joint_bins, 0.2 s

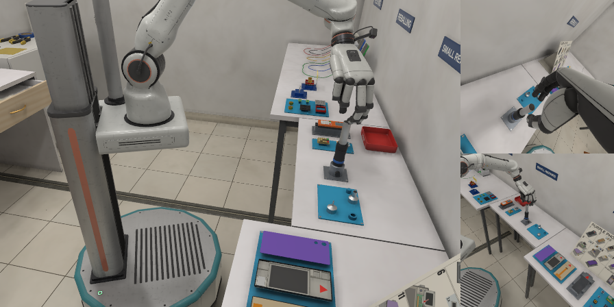R joints 14 27 86 -62 77 74, 647 -278 222, 0 0 -100, -5 -100 0, 50, tips 21 31 176, 34 102 178, 9 102 178, -14 58 93, -30 57 82. Torso joints 517. Camera 97 -1083 621, 20 83 -52, 98 -21 3

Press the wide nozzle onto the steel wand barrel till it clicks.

128 125 130 129 124 123 94 128 128 128 128 128 128 128 128 128 128 128 129 128 127 130 128
